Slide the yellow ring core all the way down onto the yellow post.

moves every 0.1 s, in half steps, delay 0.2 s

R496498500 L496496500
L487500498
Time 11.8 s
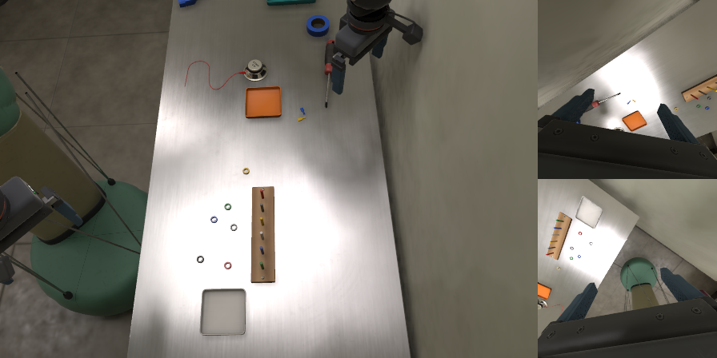C564 R408649297500600500429500429110e320505271 L533674392500600500429500429110e466639497

L475504491500502500493
L451512482500506500500
L427520472500510500486
L411526465499512498500
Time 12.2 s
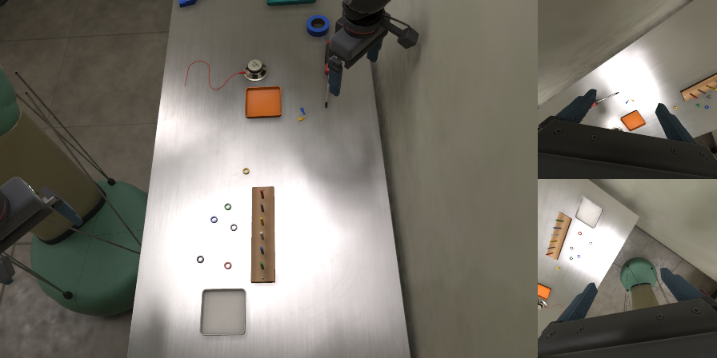C564 R408649297500600500429500429110e320505271 L530676391500600500429500430103e466639497

L405528462500512500486
L401530459500514500500
L403532458500514500486
L403534458498514501500
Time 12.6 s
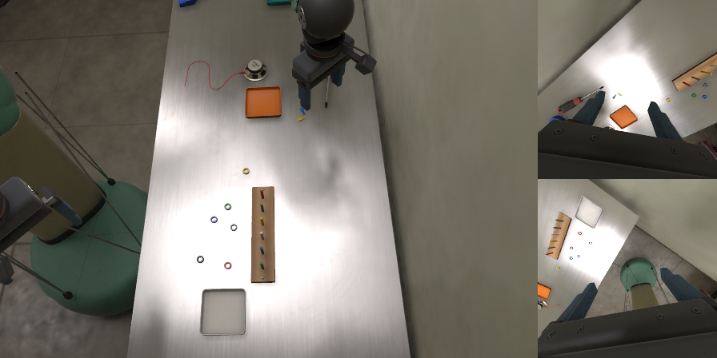C564 R408649297500600500429500429110e320505271 L513682383500600501423500436075e465638499

L404536460498512501486
L405542462500512500500
L409550464500514500486
L416558465500514500500
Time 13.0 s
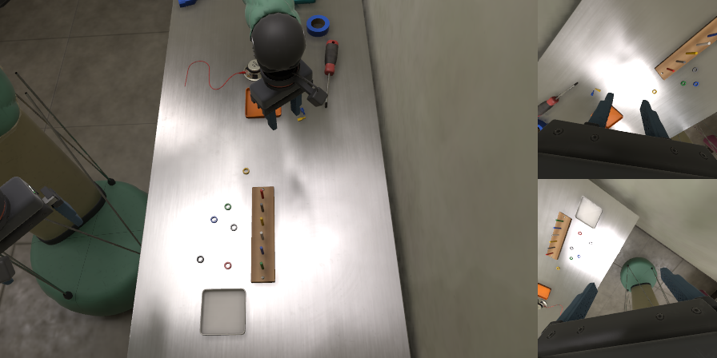C564 R408649297500600500429500429110e320505271 L494690375500600500417500444047e465645497

L424568467500512500494
L434578473501512502500
L450580480499512503500
L464576486498510501500
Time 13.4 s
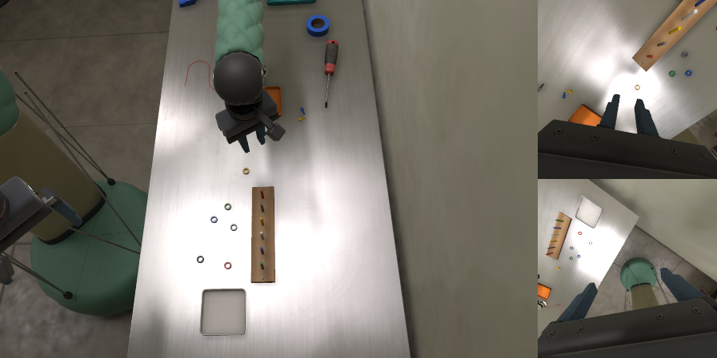C564 R408649297500600500429500429110e320505271 L478703368501600500413501451027e465657493

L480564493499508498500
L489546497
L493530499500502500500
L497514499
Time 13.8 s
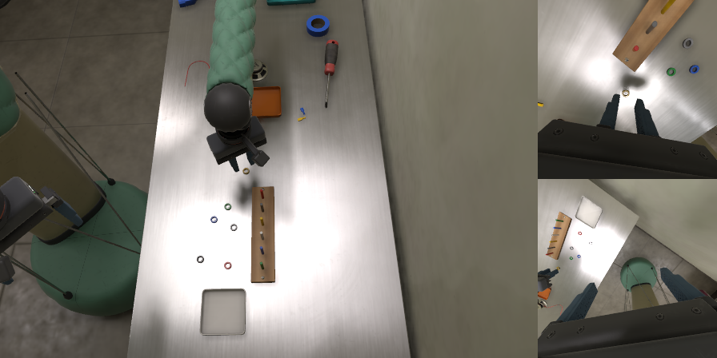C564 R408649297500600500429500429110e321505272 L472718365500600500409500458027e462666490

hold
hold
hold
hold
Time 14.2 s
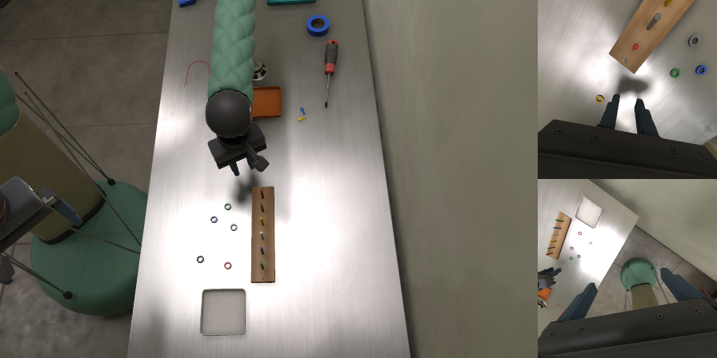C564 R408649297500600500429500429110e321505271 L472721365500600500409500458027e461668490

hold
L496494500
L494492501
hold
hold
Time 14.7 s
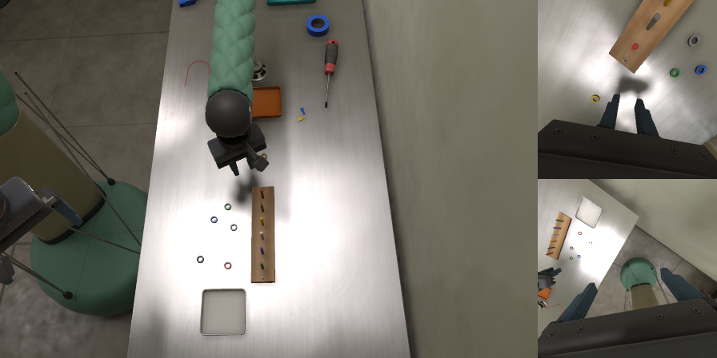C564 R408649297500600500429500429110e321505271 L471721365500600500409500458027e461668490

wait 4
L503498505
L511498512
L522498522
L530498529
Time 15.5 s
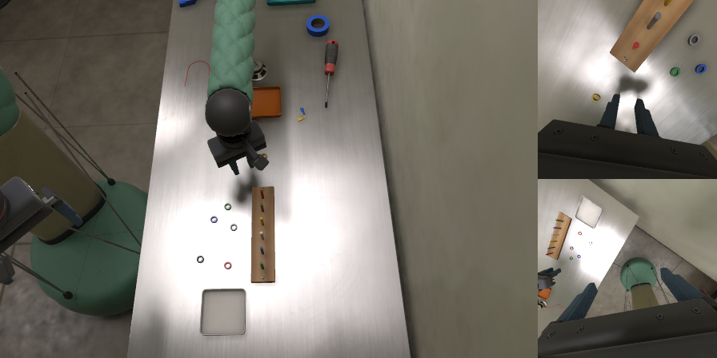C564 R408649297500600500429500429110e321505271 L472721366500600500409500458027e461667491

L534500532
L534500532e496472521
L529506527
L522510522
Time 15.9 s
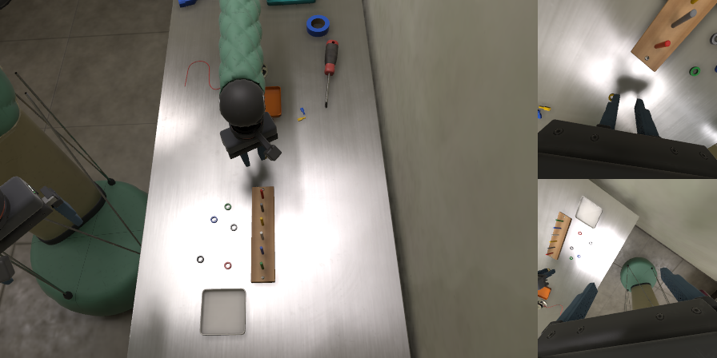C564 R408649297500600500429500429110e321505271 L478721371500600500409500458027e461660495

L512516514
L503518505
L498516501
L497508499
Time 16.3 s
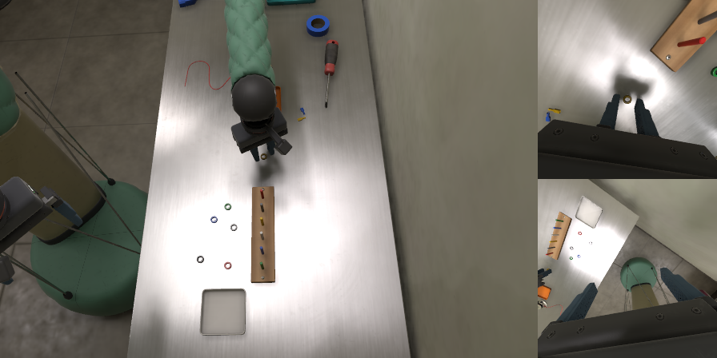C564 R408649297500600500429500429110e321505271 L483724375500600500409500458027e461655499

L497502499
hold
hold
L497498502500500500473
hold
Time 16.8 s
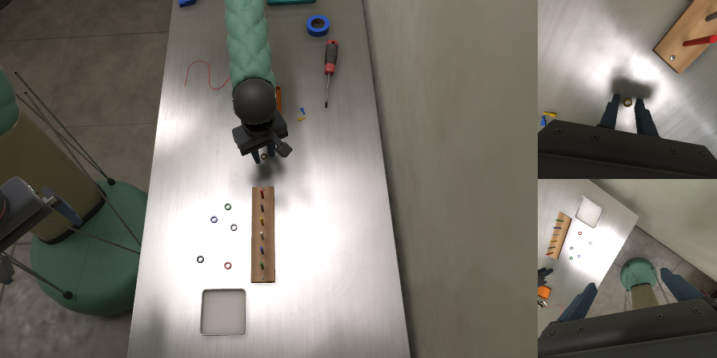C564 R408649297500600500429500429110e321505271 L483727375500600500409500458027e460657498

hold
L497498499
hold
hold
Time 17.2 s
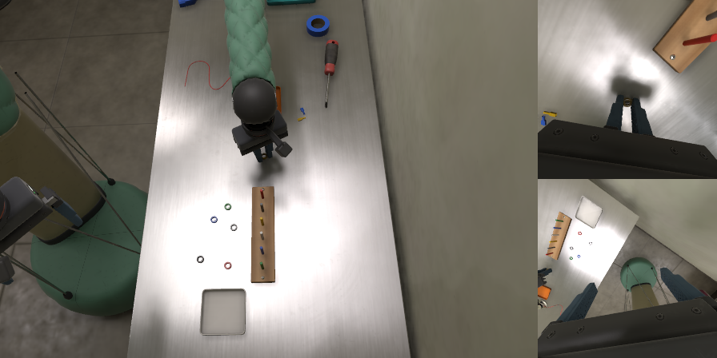C564 R408649297500600500429500429110e321505271 L483727375500600500409500458015e460657498

hold
L497482499
L497462499
L497436495
L496420484
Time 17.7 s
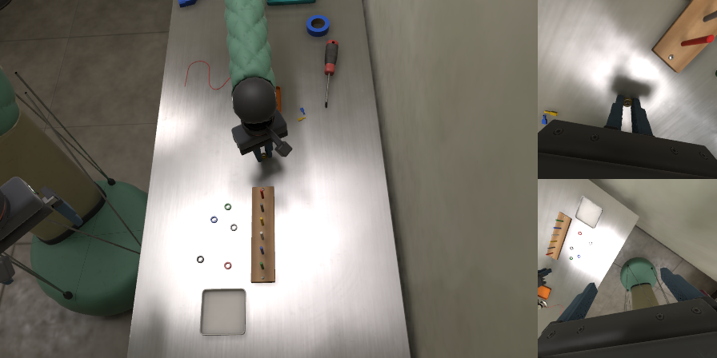C564 R408649297500600500429500429110e321505271 L483725375500600500409500458015e460656498

L496420461
L495436438
L497460417
L496482408
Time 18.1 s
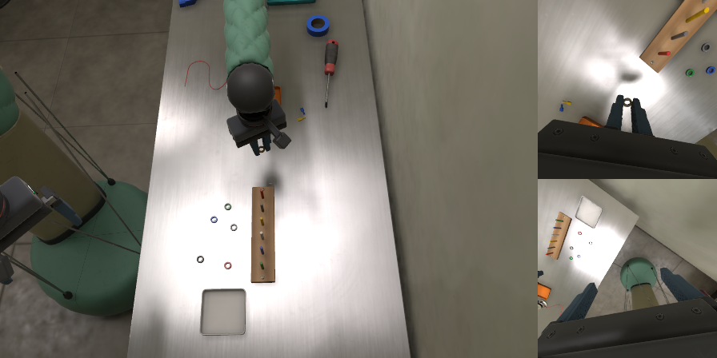C564 R408649297500600500429500429110e321505271 L482710370500600500409500458015e463655496

L496494403
L494498404
L492498408e528542399
L492498417e537502415
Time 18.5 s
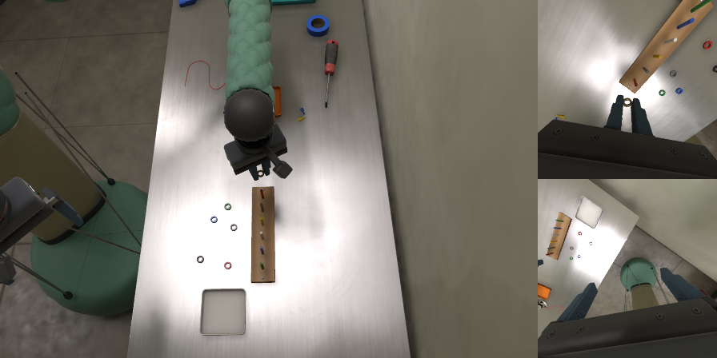C564 R409649297500600500429500429110e321505271 L483707351500600500409500458015e467675477

R497496502 L496496431e536484434
L496498445e528484448
L496498461e521486463
L496496477e514488476
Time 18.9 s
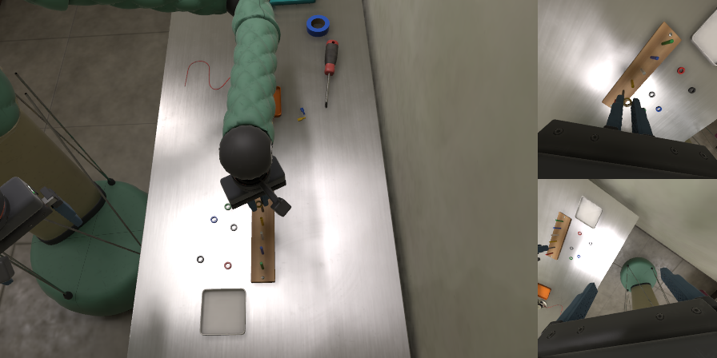C564 R408649297500600500429500429110e320505272 L482707335500600501409500458015e474678459

L497496490e508494489
L498496497
hold
hold
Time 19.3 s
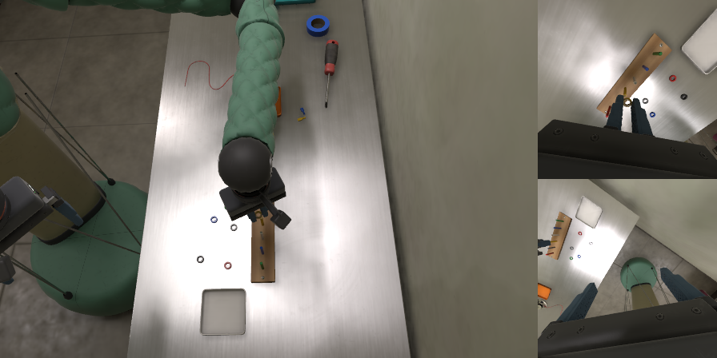C564 R408649297500600500429500429110e321505272 L482707331500600500409500458015e477675454

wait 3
L499502503
L500508504
L501512506
L500514504
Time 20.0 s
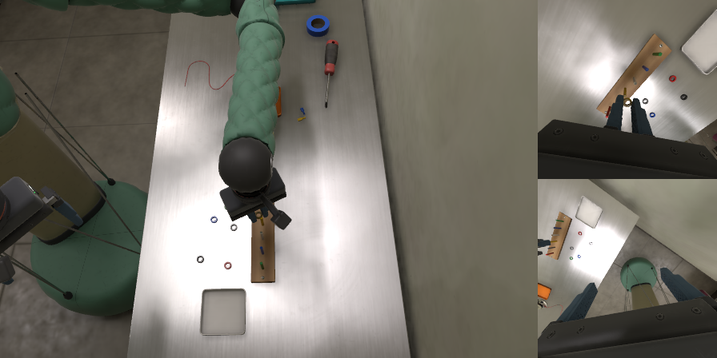C564 R408649297500600500429500429110e321505272 L482708331500600500409500458015e477675454

L499516503
L498516501
L497514499
L497514499
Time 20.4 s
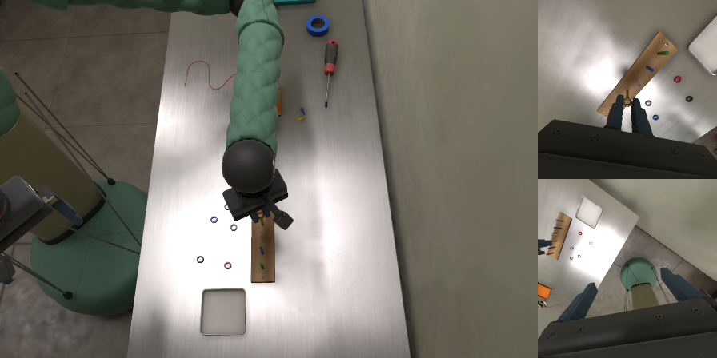C564 R408649297500600500429500429110e321505272 L483711332500600500409500458015e476675456

L496518500
L496522500
L497526499
L500526500
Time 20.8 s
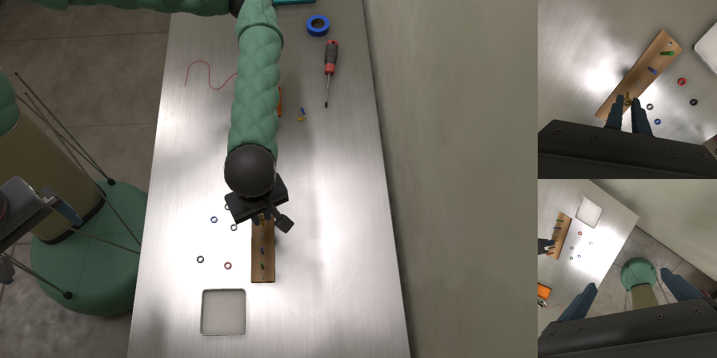C564 R408649297500600500429500429110e321505272 L482715332500600500409500458015e475677456

L498524501
L497522502
L497514499
L497506499
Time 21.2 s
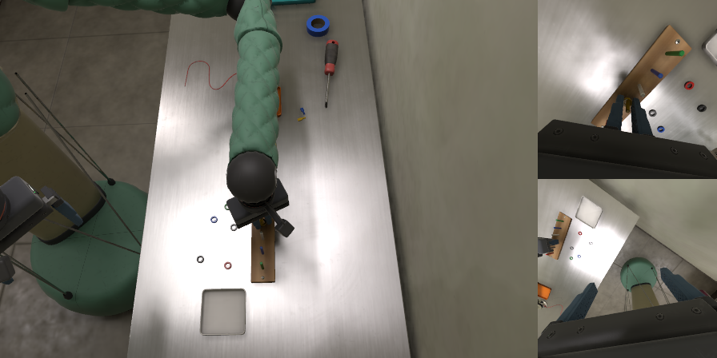C564 R408649297500600500429500429110e321505272 L483721332500600500409500458015e474678457

L497500499
hold
hold
L497496499
hold
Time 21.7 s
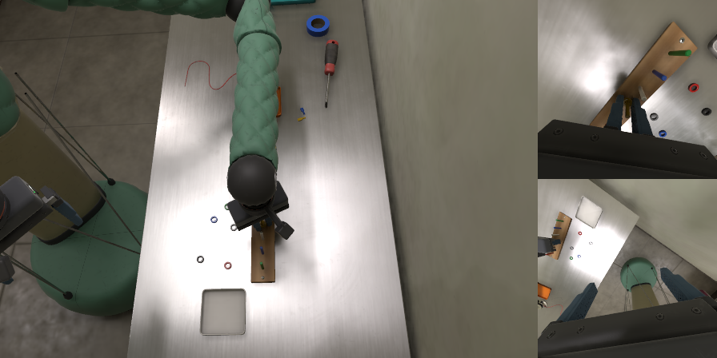C564 R408649297500600500429500429110e321505272 L483723331500600500409500458015e474679457

hold
hold
L498496501500500500514
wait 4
L496490500
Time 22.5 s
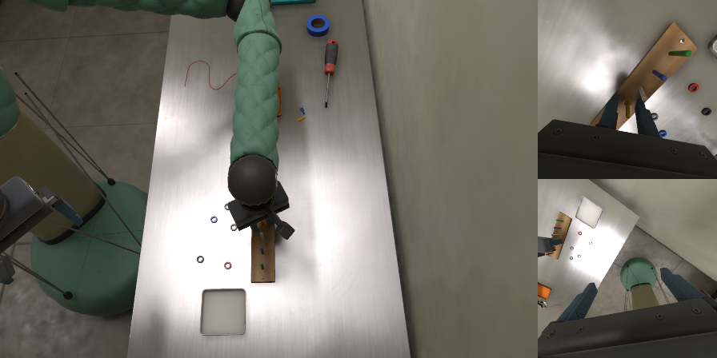C564 R408649297500600500429500429110e321505272 L483723332500600500409500458029e474679457

L496480500
L497458499
L498436501
L495420503
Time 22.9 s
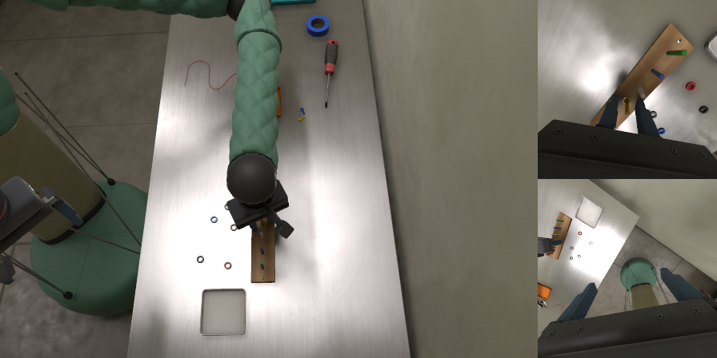C564 R408649297500600500429500429110e321505272 L482721332500600500409500458029e474679457

L490416503
L473420506
L458430510e519460501
L452448513e517456506
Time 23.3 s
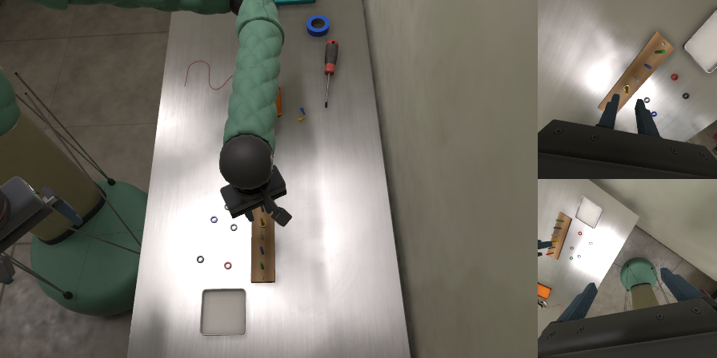C564 R408649297500600500429500429110e321505272 L481706332500600500409500458029e477675456

L461464513e510472501
L474482508
R497498499
hold
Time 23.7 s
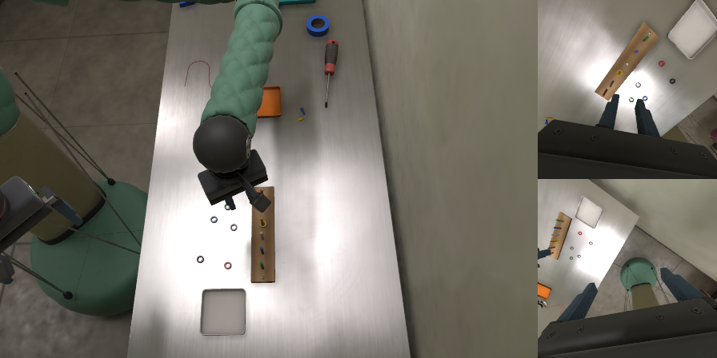C564 R408649297500600500429500429110e321505272 L473697334500600500409500458029e479667457

L497498499
hold
hold
hold
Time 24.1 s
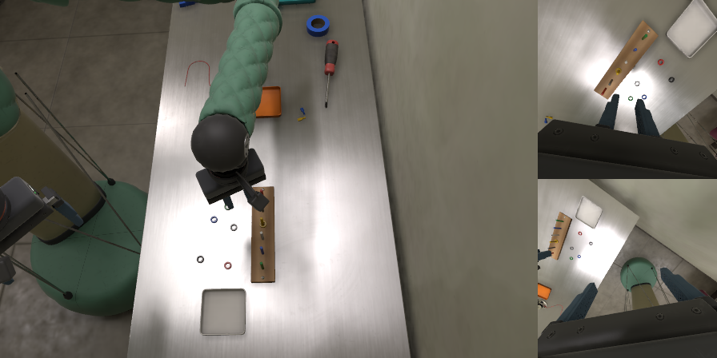C564 R408649297500600500429500429110e321505272 L473697334500600500409500458029e479667457

hold
hold
hold
L497496499
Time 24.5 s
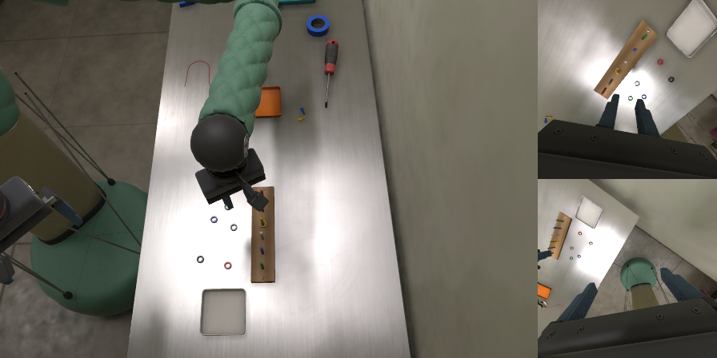C564 R408649297500600500429500429110e321505272 L473696335500600500409500458029e479667457

hold
hold
hold
hold
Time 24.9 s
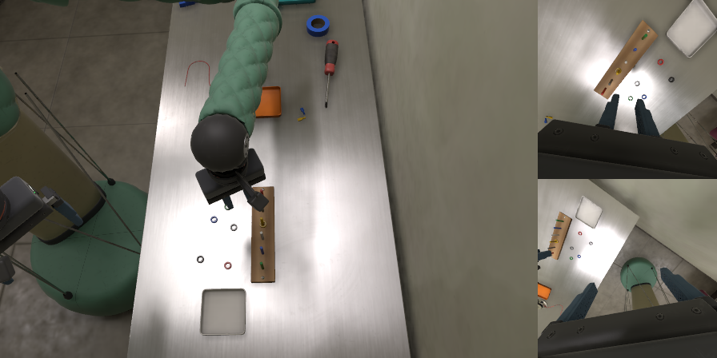C564 R408649297500600500429500429110e321505272 L473697335500600500409500458029e479667457

done
